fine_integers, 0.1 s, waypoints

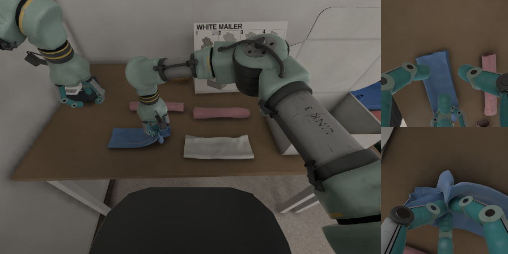R 488 125 52, 0 0 -100, 0 100 0, 5, tips 0 -5 145, 11 8 147, -10 8 147. L 495 313 199, 17 10 -98, 93 32 20, 40, tips 0 28 147, 25 -14 146, -25 -14 147. Base. Head 0 50. Camera 103 3 533, 64 0 -77, 0 -100 0
48811,12500,5227,-22,31393,-51,482,0,-480,14474,1075,782,14748,-1044,796,14738,49472,31271,19940,17620,24853,2810,4026,0,2787,14681,2453,-1383,14613,-2464,-1403,14691,0,0,0,7,8728

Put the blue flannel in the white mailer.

48843,12808,7339,-182,31451,-62,0,0,-120,14279,1120,666,14698,-1104,618,14697,49560,31349,19884,17622,24853,2807,4117,0,2833,14710,2555,-1361,14617,-2467,-1470,14615,-22,12,1,41,8718
